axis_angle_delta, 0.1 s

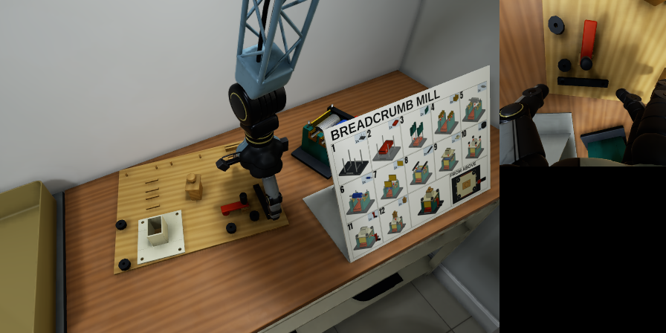R 625 119 65, 0 0 -100, 99 -13 0, 126, tips 0 -75 176, 30 124 157, 0 74 178, -30 125 157. Base. Camera 220 311 653, 62 -25 -74, -45 -89 -8

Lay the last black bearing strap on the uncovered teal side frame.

position: 0.1 0.0 -0.2; rotation: 0.03 0.01 -1.00 0.2; gripper: 12.6; thumb: 0.0 0.0 0.0; index: 0.0 0.0 0.0; middle: 0.0 0.0 0.0; ring: 0.0 0.0 0.0
base: 0.0 0.0 0.0
